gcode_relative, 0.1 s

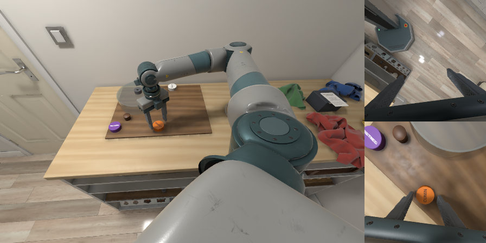R 484 -335 51, 0 0 -100, -16 -99 0, 70. L 379 423 272, 0 0 -100, 0 100 0, 128. Base. Head -51 49. Camera 103 -60 573, 42 -51 -75, -77 -64 0

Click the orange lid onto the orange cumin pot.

T1 G91 G1 X0.0 Y0.0 Z-6.6
